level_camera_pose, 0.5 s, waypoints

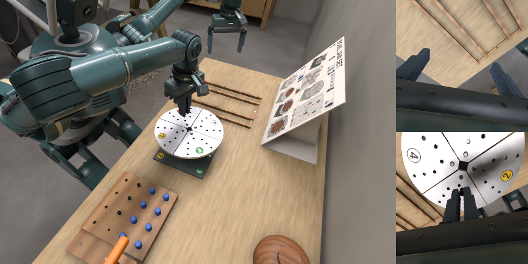R -19 463 500, -1 100 0, -69 -1 -72, 8. L 122 414 797, 1 100 1, -99 1 -15, 106. Base. Camera 617, 4 75 67, 100 -5 0
R495616375499600500431499428008 L530603449501600501401501485106 B500500500

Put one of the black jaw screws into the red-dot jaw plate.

R496619376499600499429499429000
